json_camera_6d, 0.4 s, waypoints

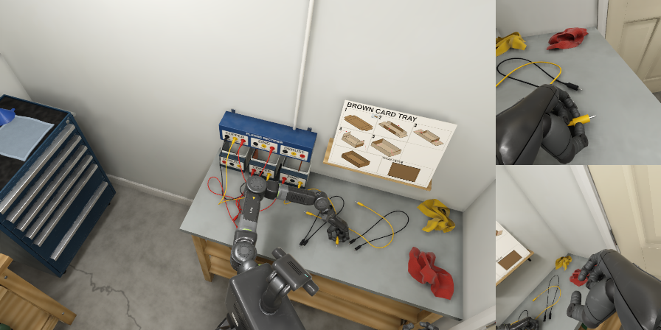R 529 500 1155, -9 -48 87, 99 -8 6, 9, tips 17 29 106, 18 64 108, 6 43 74, -10 40 66, -22 39 59. L 416 359 1703, -8 91 41, -99 -13 10, 0, tips 18 -35 106, 19 -57 107, 6 -43 67, -9 -40 59, -21 -40 54. Base. Camera 1602, -1 -59 -81
{"right": {"position": [0.529, 0.500, 1.155], "rotation": [-0.045, -0.874, -0.485, 0.995, -0.083, 0.058], "gripper": 0.009, "thumb": [0.017, 0.029, 0.106], "index": [0.018, 0.064, 0.108], "middle": [0.006, 0.043, 0.074], "ring": [-0.010, 0.040, 0.066], "little": [-0.022, 0.039, 0.059]}, "left": {"position": [0.416, 0.359, 1.703], "rotation": [-0.146, 0.395, -0.907, -0.986, -0.129, 0.102], "gripper": 0.000, "thumb": [0.018, -0.035, 0.106], "index": [0.019, -0.057, 0.107], "middle": [0.006, -0.043, 0.067], "ring": [-0.009, -0.040, 0.059], "little": [-0.021, -0.040, 0.054]}, "base": [0.000, 0.000, 0.000]}

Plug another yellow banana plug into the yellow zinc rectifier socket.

{"right": {"position": [0.529, 0.500, 1.155], "rotation": [-0.045, -0.873, -0.485, 0.995, -0.083, 0.058], "gripper": 0.009, "thumb": [0.017, 0.029, 0.106], "index": [0.018, 0.065, 0.108], "middle": [0.006, 0.044, 0.074], "ring": [-0.010, 0.040, 0.066], "little": [-0.022, 0.039, 0.059]}, "left": {"position": [0.416, 0.318, 1.645], "rotation": [0.009, 0.311, -0.950, -1.000, 0.021, -0.002], "gripper": 0.000, "thumb": [0.019, -0.038, 0.104], "index": [0.019, -0.053, 0.105], "middle": [0.006, -0.044, 0.064], "ring": [-0.010, -0.041, 0.057], "little": [-0.021, -0.041, 0.051]}, "base": [0.000, 0.000, 0.000]}
